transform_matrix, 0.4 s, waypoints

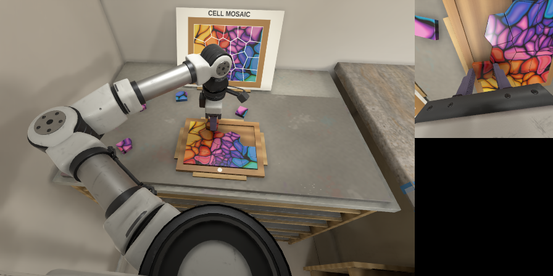R 674 25 66, 0 0 -100, -100 -1 0, 42. Base. Head 5 53. Camera 244 7 544, 60 5 -80, 9 -100 0
matrix: 0.012 -1.000 0.002 0.674 -1.000 -0.012 -0.004 0.025 0.004 -0.002 -1.000 0.066; gripper: 0.042
base: 0.000 0.000 0.000
head: 0.091 0.927

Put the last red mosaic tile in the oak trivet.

matrix: 0.005 -1.000 0.001 0.674 -1.000 -0.005 0.004 0.024 -0.004 -0.001 -1.000 0.063; gripper: 0.037
head: 0.089 0.925
